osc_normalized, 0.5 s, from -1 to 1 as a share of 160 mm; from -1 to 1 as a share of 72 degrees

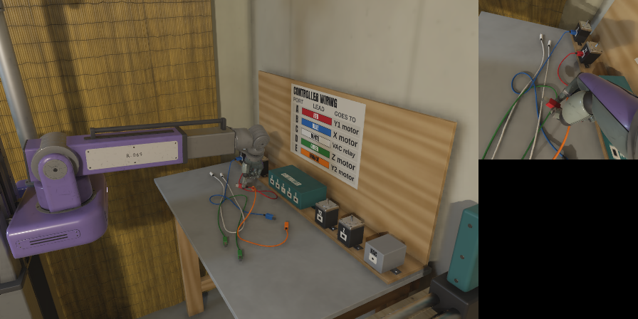R 638 135 93, -33 -14 -94, 41 87 -27, 0, tips 14 40 122, 16 63 122, 7 33 70, -8 29 64, -17 31 57. Base. Camera 253 -1021 716, 28 88 -39, 95 -32 -4

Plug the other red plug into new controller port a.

[0.061, 0.097, -0.011, 0.053, 0.334, -0.411, 1.00, 0.000, 0.000, 0.000, 0.000, 0.000, 0.000, 0.000, 0.000, 0.000, 0.000, 0.000, 0.000, 0.000, 0.000, 0.000, 0.000, 0.000, 0.000]
